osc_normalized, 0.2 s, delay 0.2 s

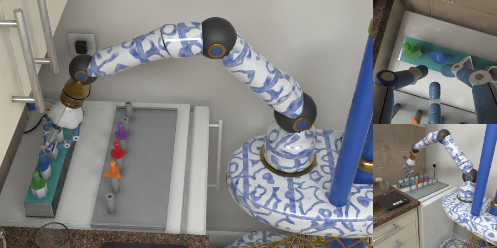R 696 95 1024, 42 13 -90, -18 -96 -23, 23, tips 0 -20 146, 18 9 146, -16 9 146. Base. Camera 278 1157 2091, 4 -74 -68, -100 -6 0

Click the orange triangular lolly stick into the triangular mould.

[-0.286, 0.018, -0.013, 0.005, -0.030, 0.006, 0.64, 0.000, 0.000, 0.000, 0.000, 0.000, 0.000, 0.000, 0.000, 0.000, 0.000, 0.000, 0.000]
